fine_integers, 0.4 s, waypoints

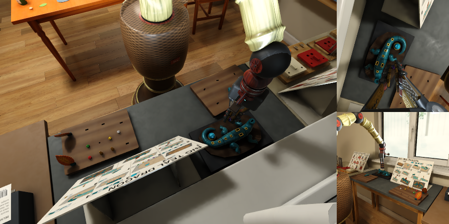R 675 -85 130, -2 -1 -100, -96 -27 2, 9. Camera 806 -441 694, -43 27 -86, 56 83 -2
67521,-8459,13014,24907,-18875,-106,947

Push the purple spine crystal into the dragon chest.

72786,-2794,11073,25040,-18845,-76,35
